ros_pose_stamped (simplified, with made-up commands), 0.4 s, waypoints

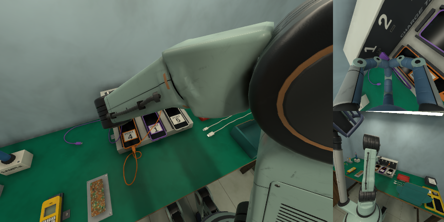R 489 216 125, 67 1 -74, -74 -7 -67, 0, tips 0 -6 132, 8 4 133, -7 3 133. Base. Camera 65 180 558, 62 -26 -74, -39 -92 0
pose: {position: {x: 0.4893, y: 0.2157, z: 0.1254}, orientation: {x: -0.683, y: 0.635, z: -0.261, w: 0.250}}
gripper: {position: 0.0000}
thumb: {thumb_x: 0.0000, thumb_y: -0.0064, thumb_z: 0.1317}
index: {index_x: 0.0083, index_y: 0.0041, index_z: 0.1328}
middle: {middle_x: -0.0074, middle_y: 0.0035, middle_z: 0.1331}
base: {forward: 0.0000, left: 0.0000, turn_left: 0.000}

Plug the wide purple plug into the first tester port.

pose: {position: {x: 0.4961, y: 0.2154, z: 0.1254}, orientation: {x: -0.682, y: 0.634, z: -0.268, w: 0.248}}
thumb: {thumb_x: 0.0000, thumb_y: -0.0023, thumb_z: 0.1286}
index: {index_x: 0.0013, index_y: 0.0001, index_z: 0.1276}
middle: {middle_x: 0.0006, middle_y: -0.0005, middle_z: 0.1270}
base: {forward: 0.0000, left: -0.0003, turn_left: 0.000}
